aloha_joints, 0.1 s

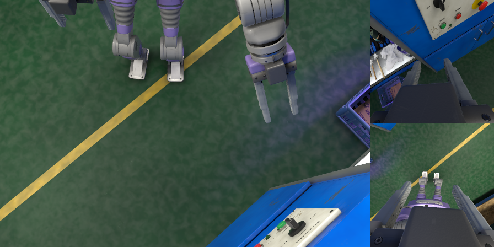R joints -26 25 36 -3 83 26, 413 10 1273, 0 0 -100, 0 -100 0, 80. L joints 19 1 79 -9 43 3, 530 390 1170, 56 33 -76, 33 -93 -16, 44. Torso joints 289. Camera 732 223 1908, -22 -3 -98, -7 100 -1
[0.326, 0.022, 1.376, -0.157, 0.754, 0.053, 0.55, -0.446, 0.438, 0.636, -0.058, 1.450, 0.448, 1.00, 0.289]

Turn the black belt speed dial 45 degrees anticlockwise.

[0.253, 0.028, 1.510, -0.380, 0.642, 0.328, 0.55, -0.445, 0.439, 0.636, -0.058, 1.450, 0.448, 1.00, 0.289]
